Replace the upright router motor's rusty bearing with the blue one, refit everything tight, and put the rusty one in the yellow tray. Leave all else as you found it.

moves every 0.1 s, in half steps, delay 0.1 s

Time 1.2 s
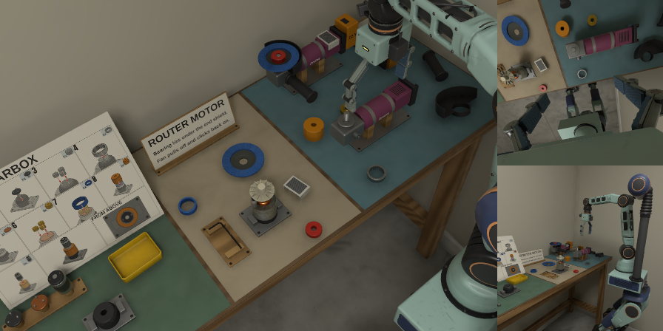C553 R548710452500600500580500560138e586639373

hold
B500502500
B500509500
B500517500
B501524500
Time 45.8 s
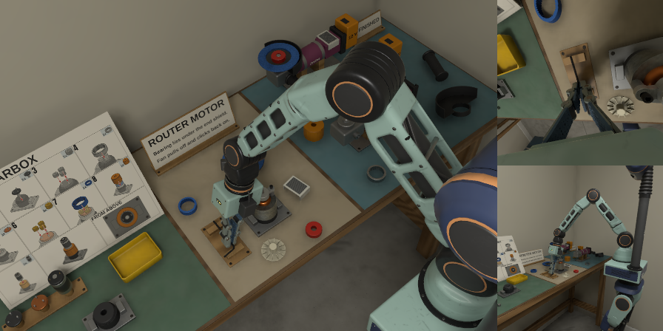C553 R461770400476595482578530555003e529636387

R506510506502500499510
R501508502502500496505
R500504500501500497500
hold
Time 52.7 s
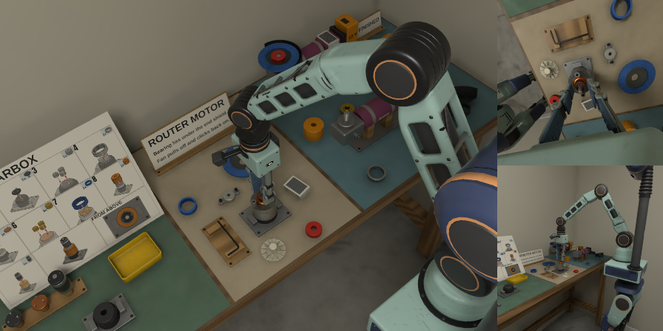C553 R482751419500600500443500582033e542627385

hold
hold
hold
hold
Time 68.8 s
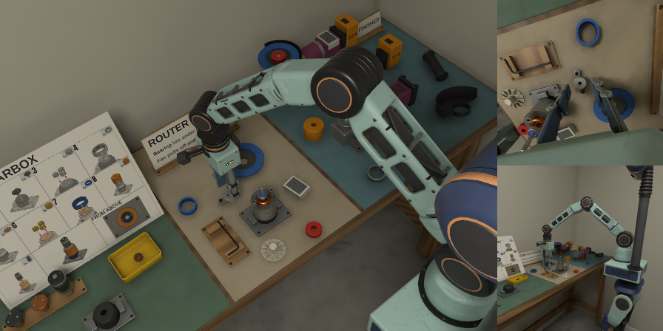C553 R459767434500600500443500582047e524648399

R500530500
R500532500
R500522500
hold
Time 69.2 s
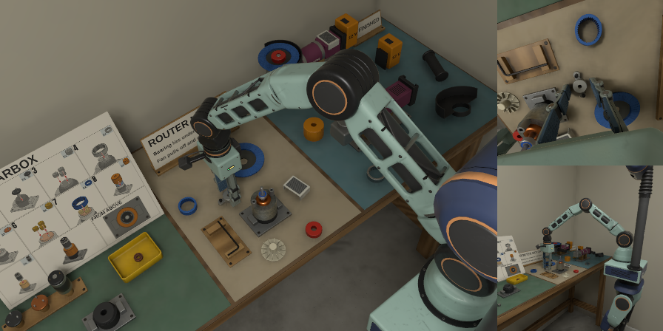C553 R459772434500600500443500582047e523650400

hold
R500500500500500500479
hold
hold
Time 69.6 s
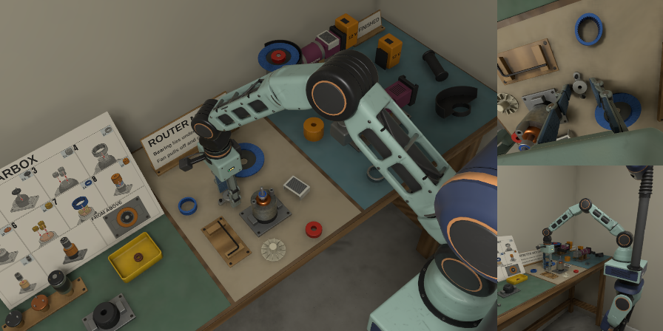C553 R459773434500600500443500582047e522651400

hold
hold
hold
R500498500500500500492
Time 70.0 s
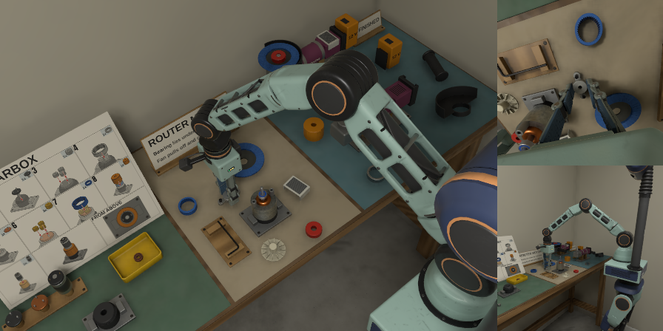C553 R459773434500600500443500582031e522651400

R500482500
R502458499
R507426496
R517404490
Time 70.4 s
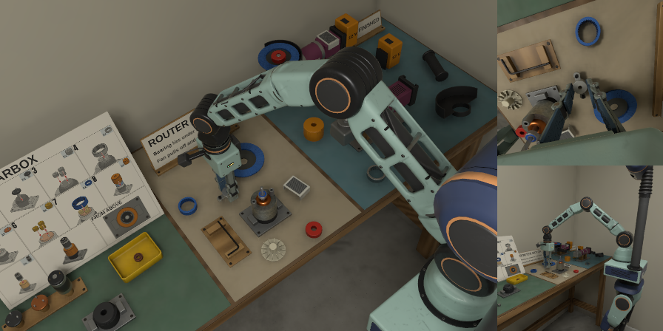C553 R459767434500600500443500582031e524649399

R532400479
R549410469
R567426460
R575444453
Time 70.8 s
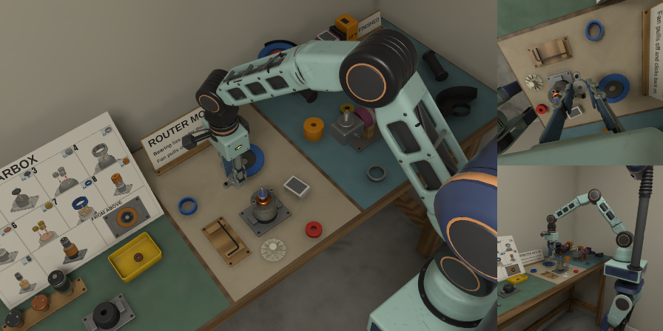C553 R468746428499600501443499582031e534635392

R571470455
R557494463
R533504481
R510502494
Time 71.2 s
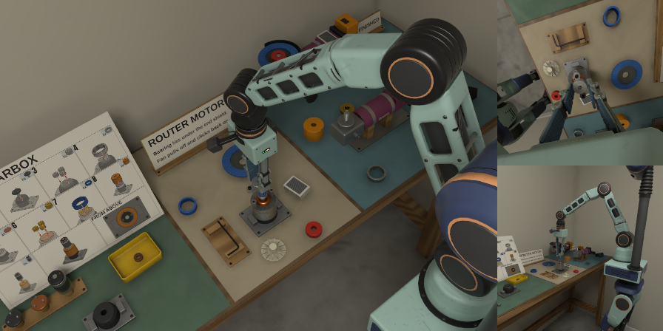C553 R482740420499600501443499582031e546624382

R500500500499500498504
hold
hold
hold
hold
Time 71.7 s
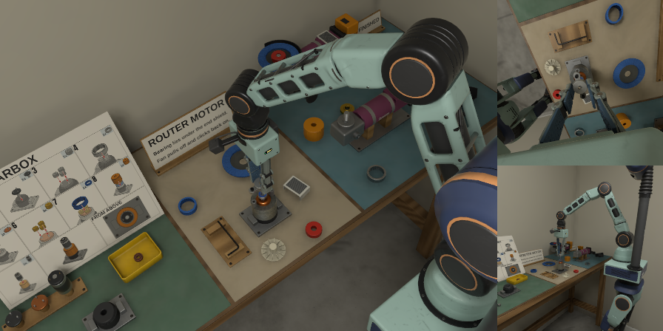C553 R482741420500600500443500582031e547624382

R500510500500502500500
R500518500500504500500
R500524500500504500500
R500524500
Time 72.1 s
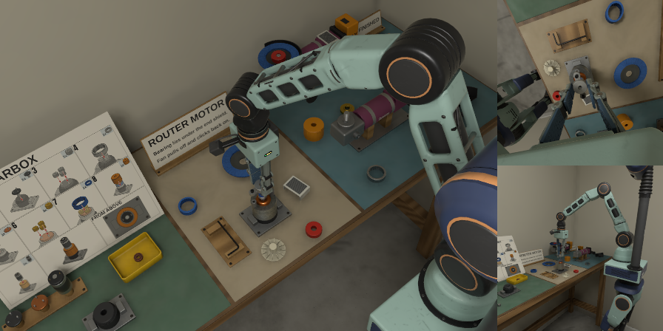C553 R482743420500600500444500583031e546625383

R500524500
R502522499
R502516499
R500510500500500500510
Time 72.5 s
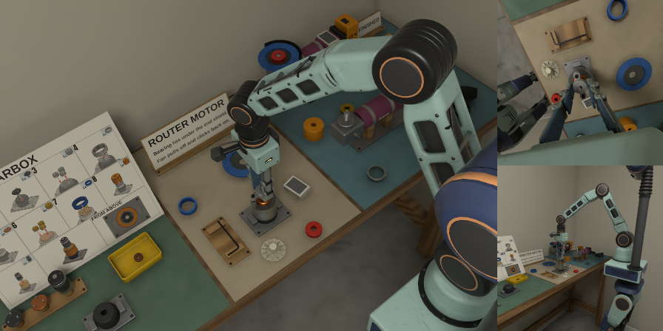C553 R482748419500600500445500583031e544626384

R500504500500500500503
R500502500500500500511
R500504500
R500508500
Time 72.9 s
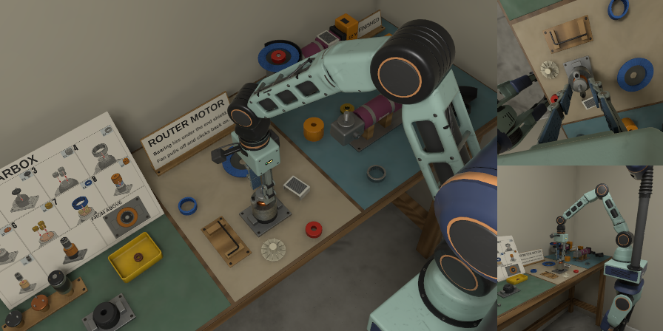C553 R482749419500600500444500583041e544626385

hold
hold
hold
hold
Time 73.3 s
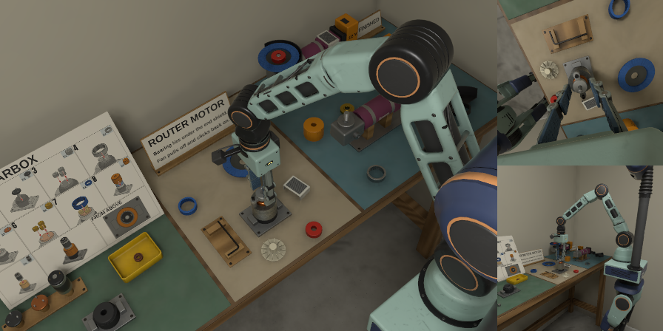C553 R482750419500600500444500583044e543627385

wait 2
R500462500
R495430496500508500490
R472448468493544497500
R445494442485580495482
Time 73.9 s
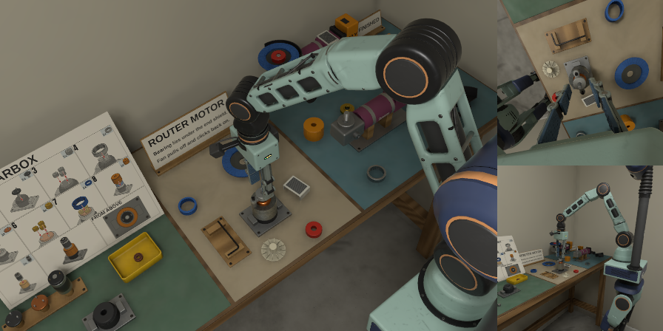C553 R482742419500600500447500584042e546624382

R433536435482598497500
R441558440483604499486
R456576454483604503500
R468590466482604506500
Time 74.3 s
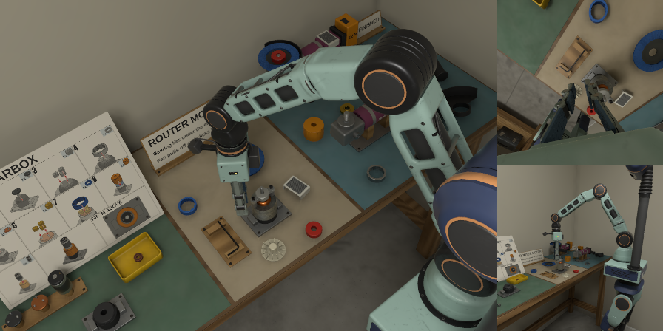C553 R470747407499599489511511599018e536629382

R483586482485602509500
R491570493488596512500
R499538498494560510500
hold
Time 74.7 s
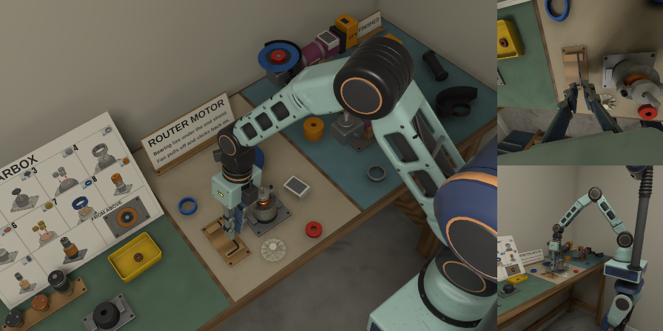C553 R464764402482597484574524563014e531633385

R501500502
R501500502500500500500
hold
R500502500
R496514498
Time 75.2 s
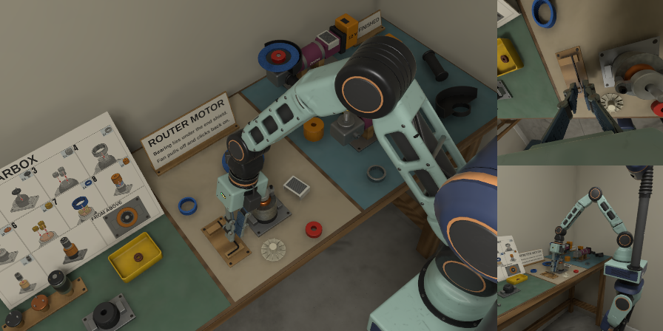C553 R465766402479597485579526555014e532633385

R492526495
R492530495
R495524496500500500485
R499514498
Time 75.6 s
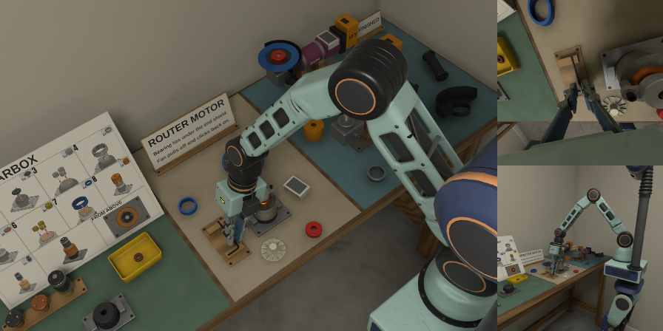C553 R464771401479597485579526555014e529635387

hold
hold
hold
hold
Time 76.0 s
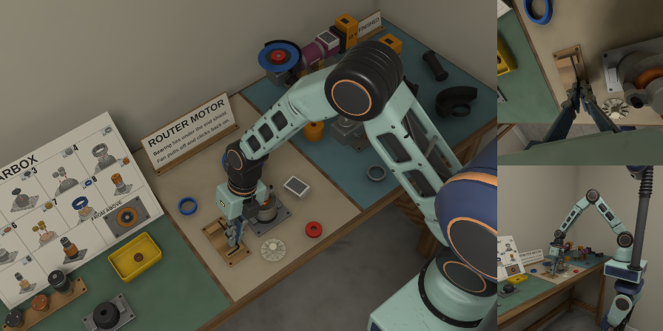C553 R463772401479597485579526555003e528636387

R500498500
R500486500
R500474500502500496500
R507476503517498474500e474492445
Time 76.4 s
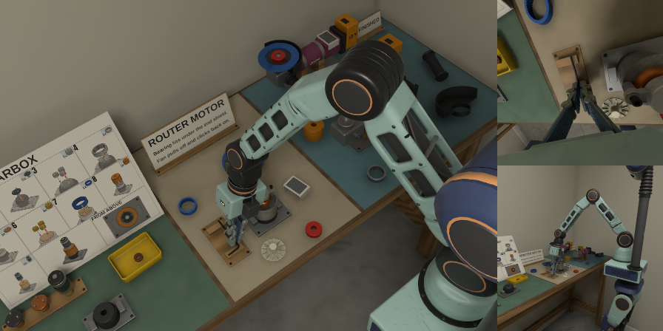C553 R463772401479597485579526555003e529636387

R510482508533498450500e437510414
R512486512543500439500e414530398
R514484515546502437500
R515482517548500436500
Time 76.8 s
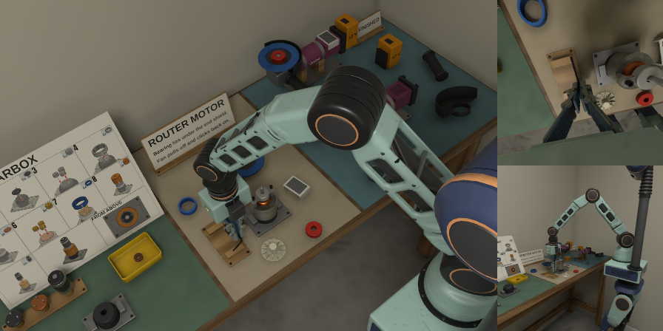C553 R465767402503600500582498558003e518637372

R514482515548500439500
R507502508532500460500
R501522502513500483500
R499522498
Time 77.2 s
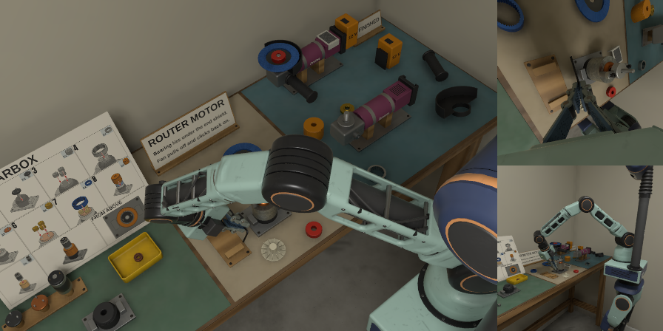C553 R468765405546583532568444547003e501652357

R491510493
R483500487
R479498485
R475498482
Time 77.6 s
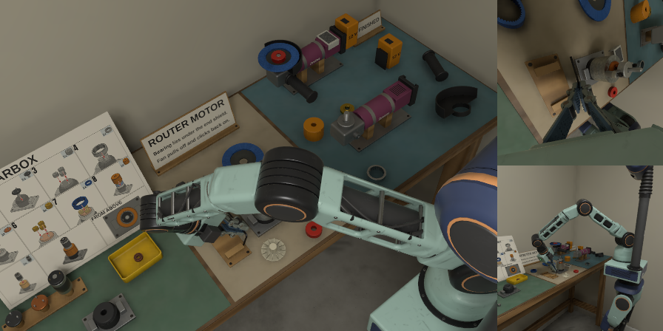C553 R467767404548582533567442547003e499656357

R475494482498500504500
R485480490490500518500
R498462501479496531500
R506450506472466528500
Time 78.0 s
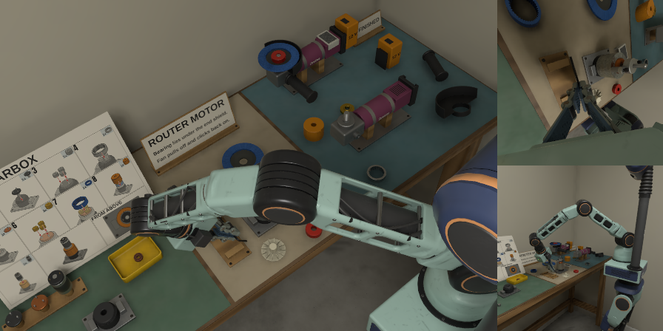C553 R462766400546583532568445548002e500654356

R505446504476430519500
R503448505479414512500
R508448509479410508500
R512450516478412502500
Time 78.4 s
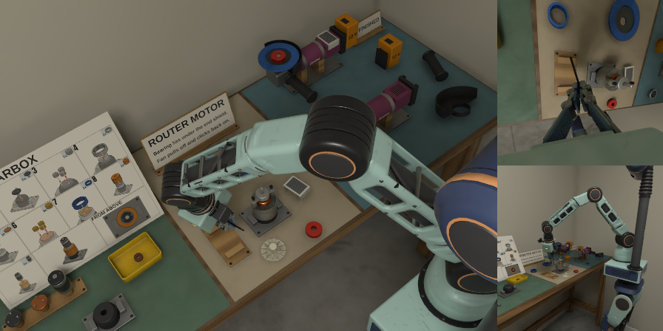C553 R463754402516595526547469583002e518634362

R514454520478412499500
R519458524476408495500
R524464528477410493500
R525474530479408489500
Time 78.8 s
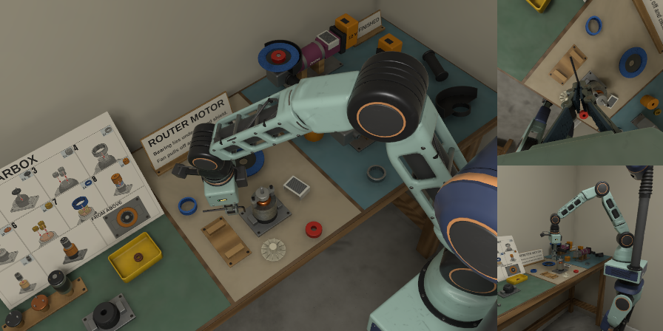C553 R466744406501599515484485598002e534626370

R522484524482412485500
R514496515489442490500
R504504507
R502506499
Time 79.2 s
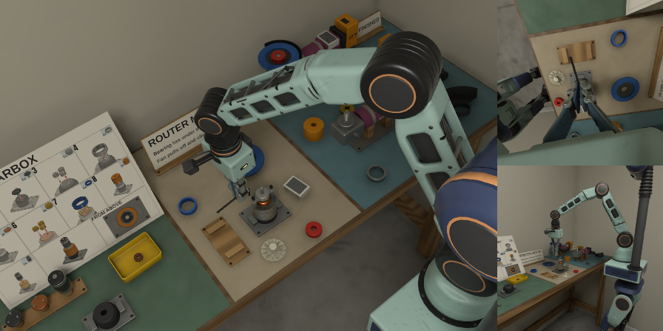C553 R470740411503600503433500574002e539626379

hold
R500500500
R500500500499500498500
hold
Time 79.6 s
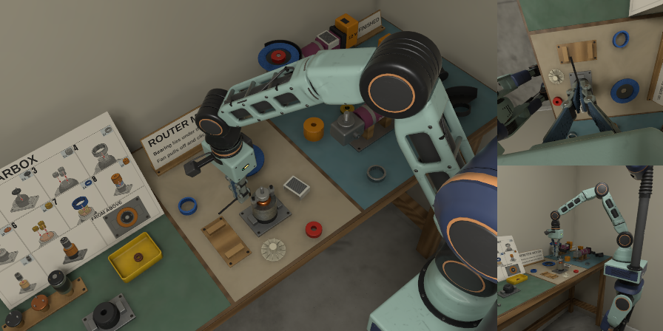C553 R471740411503600504432500573002e539626379

hold
R504504502495502499500
R509508504491504496500
R508510505492502498500
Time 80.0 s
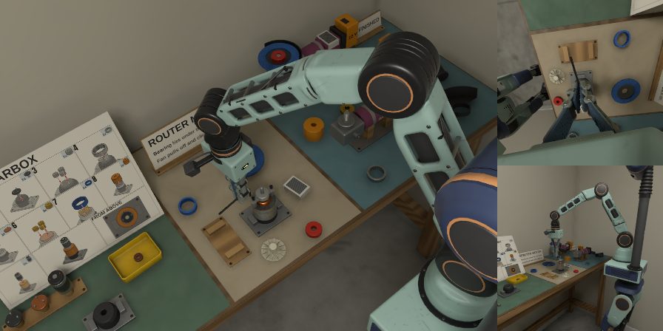C553 R471741411505600502432502573002e538627380

R503508501
R501508497500500500500
R500508500
R500506500
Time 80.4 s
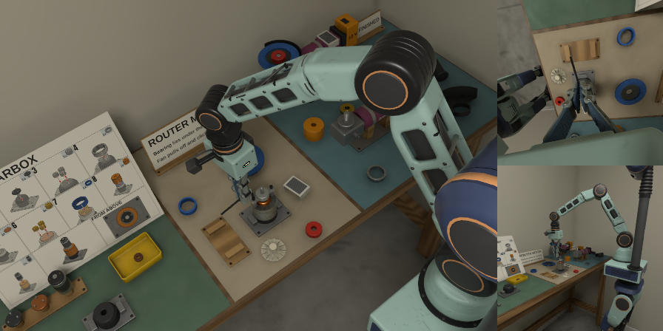C553 R472743411506600498433505574002e537628382

hold
hold
R496502509500550500500
R491504520500600500500
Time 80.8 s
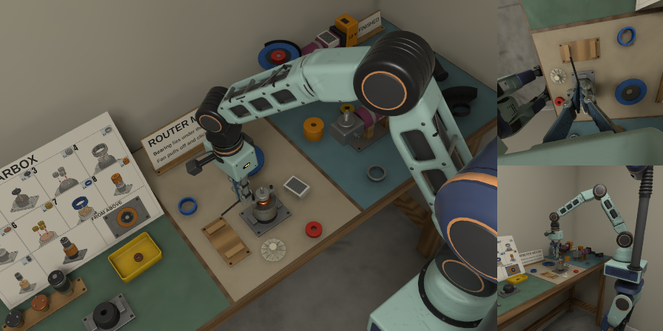C553 R472743411506600499433505574002e537628382

R494504525499616498500
R498504524500618500500
R504504526502620499500
R509504523502620499500
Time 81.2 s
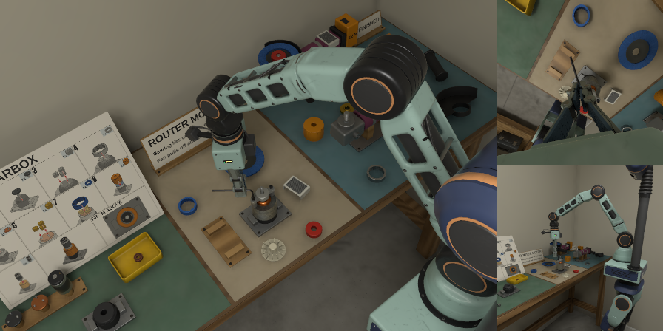C553 R470743417502600494517506598002e534630381

R515502521500620500500
R517502518500612500540
R512500509500570500540
R504500502502524499540
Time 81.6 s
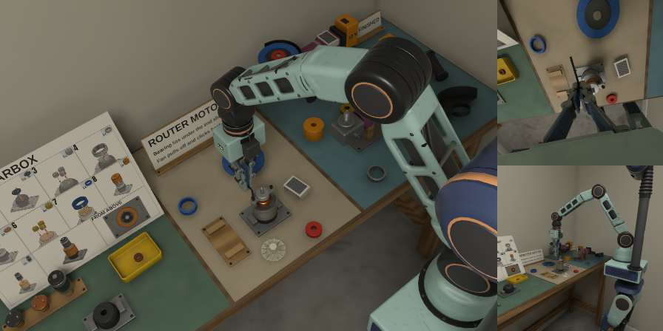C553 R473743421497600494580506559002e534628379

R500500500502504499540
R500500500500500500540
R500500500500498500540
R500500500500498500536
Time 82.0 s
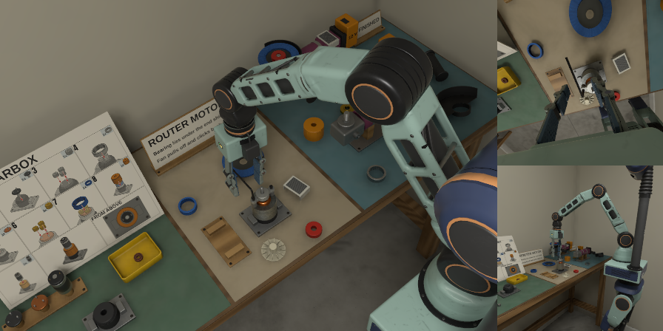C553 R474743421497600494586506550060e534628378

hold
hold
hold
R502502508502500499500
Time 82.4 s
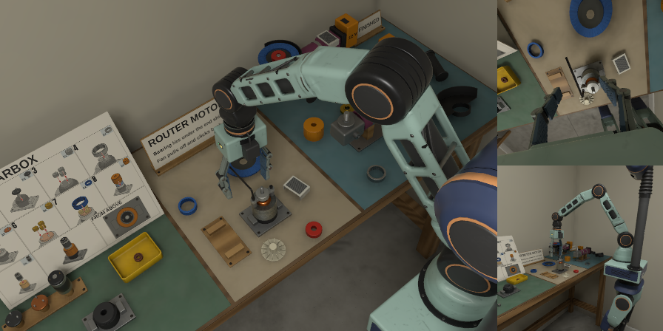C553 R474743421497600494586505551088e534628378

R512510544507500496500
R524520576510500494500
R531516568507498496500
R535506542503494498500
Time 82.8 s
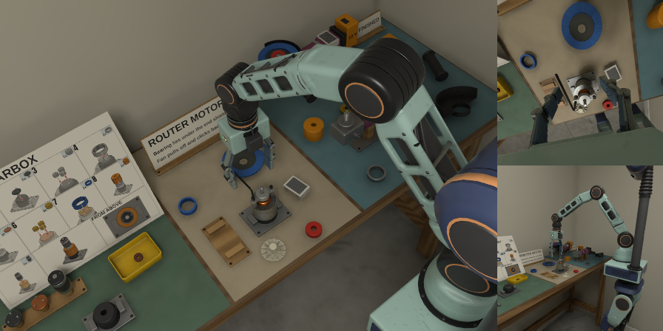C553 R476746430500600499586501551088e533630380

R540498525503488501500
R547500521501482502500
R562500510500478500500
R573500489500476500500
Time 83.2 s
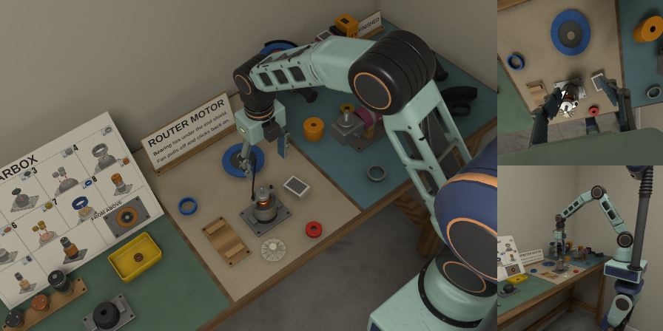C553 R486747437500600500580500560088e536629383

R566498463500476500500
R549498441499474498500
R518500424499474498500
R488502417500476500500
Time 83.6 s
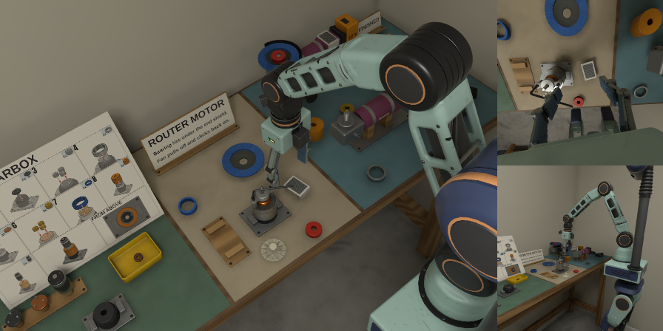C553 R498746430500600500569500572088e546623378

R461502423499474498500
R441500444499474498500
R421500468499474498500
R408500490500476500500
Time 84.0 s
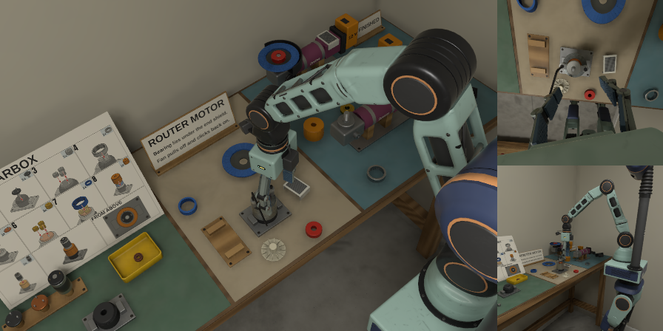C553 R489746414500600500552500586088e546621373

R405502517500476500500
R413502545498474501500
R432500573498474501500
R457500591501476502500
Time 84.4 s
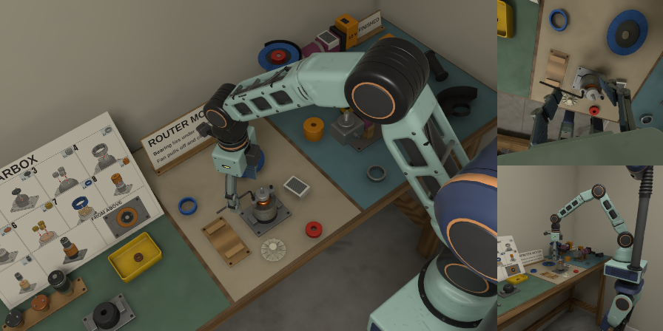C553 R472747417501600500537500593088e534629379

R486500590501476502500
R512500579499474503500
R539500565501474502500
R559500549501476502500
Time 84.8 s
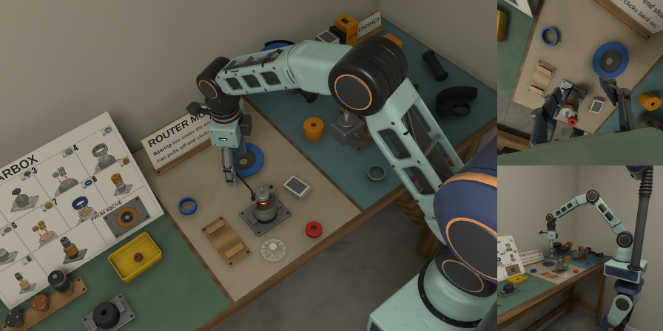C553 R468747438500600499515501599088e530636390

R571500521501476502500
R578500493500474500500
R568498457500474500500
R551500430500476500500
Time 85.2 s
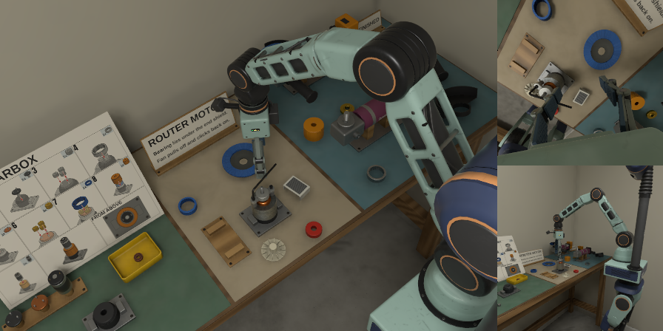C553 R482747441500600500499500600088e539632391

R525500420502476499500
R499500419501474497500
R467500422499474498500
R441500428499476498500
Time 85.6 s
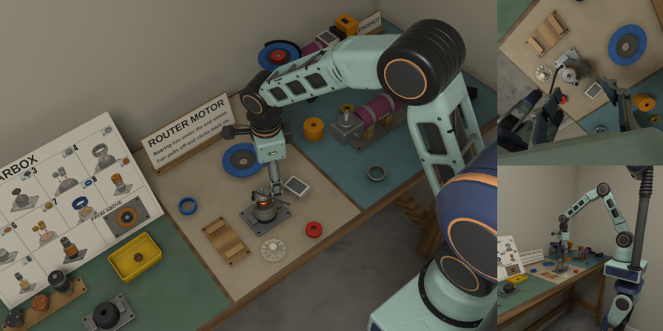C553 R487747423500600501477499597088e546625382

R419502446499476498500
R407502469497474499500e446528507
R400500504498474501500e441540521
R408500529500476500500
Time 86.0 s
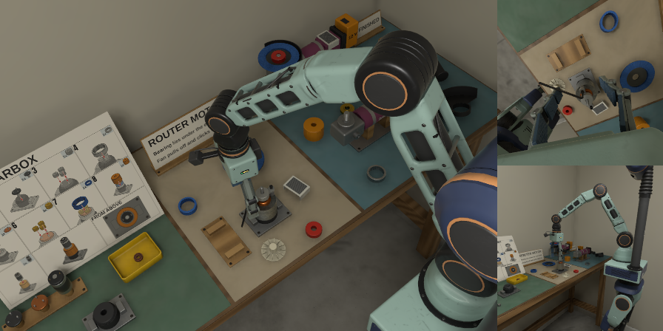C553 R469747413500600500459500591088e537628381

R444502527500486500500
hold
hold
hold
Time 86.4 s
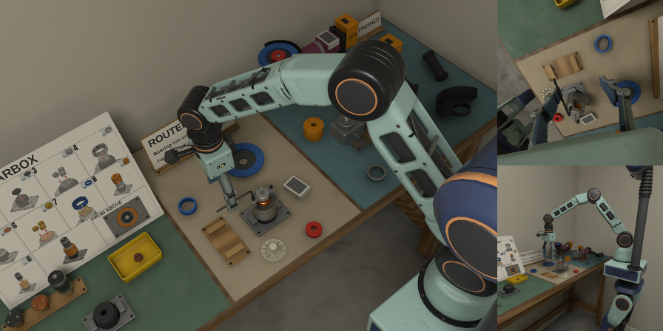C553 R459747417501600500451501587088e529635386

hold
R482500529500490500500
R469500558500478500500
R481502577498474501500
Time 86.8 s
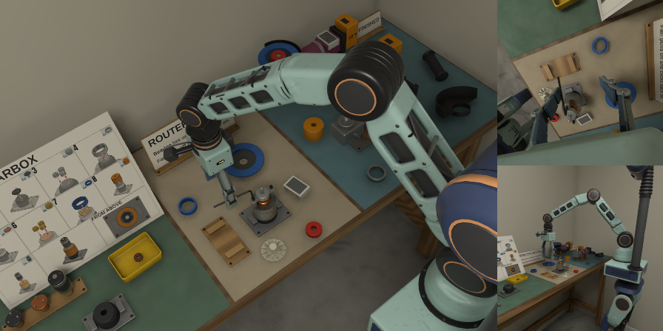C553 R457746421500600500447500585088e529636387

R506502576498474501500
R536498565501474502500
R556500548501474502500
R575500516501476502500
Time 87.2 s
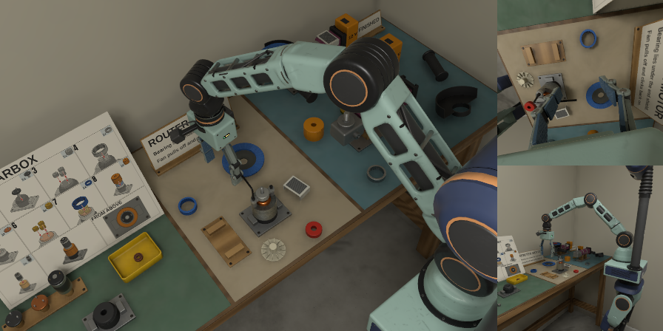C553 R459747435500600499433501574088e529641396

R583498488500476500500
R574498460502474499500
R557500440502474499500
R533500419499474498500
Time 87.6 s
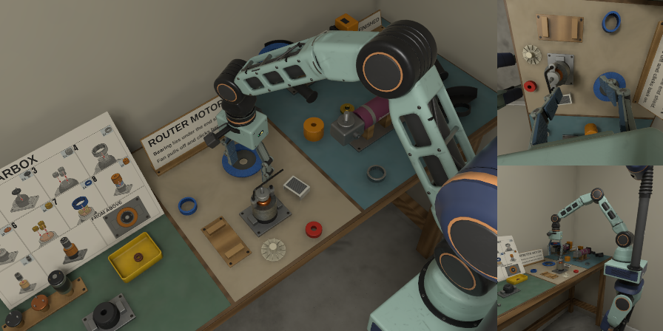C553 R477747432499600500418499557088e540633394

R511500409499476498500
R481500406499476498500
R455500413499474498500
R426500435499474498500
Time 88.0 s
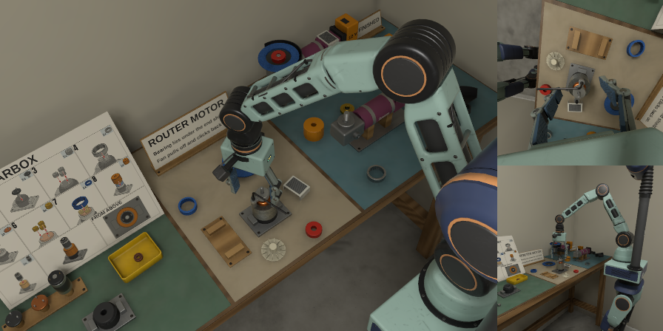C553 R477747413500600501409499541088e544627385

R409502457497476499500
R409502484498476501500
R420502510500474500500
R436500538500474500500
